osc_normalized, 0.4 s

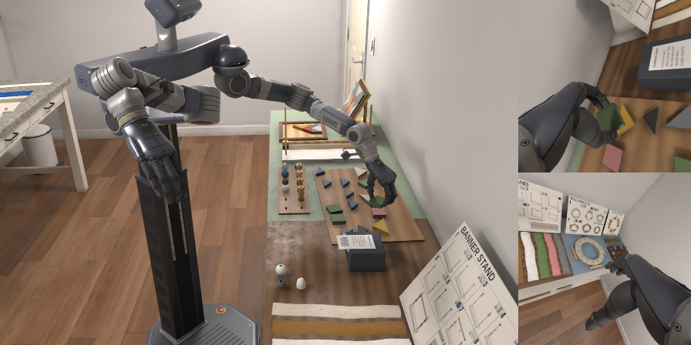R 551 -417 530, 3 1 -100, 100 -9 3, 96, tips 15 -12 123, 21 106 124, 4 106 125, -13 107 122, -28 104 102. L 567 416 129, 0 1 -100, -100 9 0, 45, tips 15 -16 124, 24 -75 125, 6 -76 125, -11 -43 56, -22 -42 51. Base. Camera 1325 -911 1009, -63 63 -46, 72 70 -4

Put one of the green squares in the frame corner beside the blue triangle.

[-0.031, 0.073, 0.033, -0.011, -0.005, 0.000, -1.00, 0.000, 0.000, 0.000, 0.000, 0.000, 0.000, 0.000, 0.000, 0.000, 0.000, 0.000, 0.000, 0.000, 0.000, 0.000, -0.022, 0.052, -0.010, -0.011, -0.005, 0.000, 0.38, 0.000, 0.000, 0.000, 0.000, 0.000, 0.000, 0.000, 0.000, 0.000, 0.000, 0.000, 0.000, 0.000, 0.000, 0.000, -0.383, 0.410, 0.267]
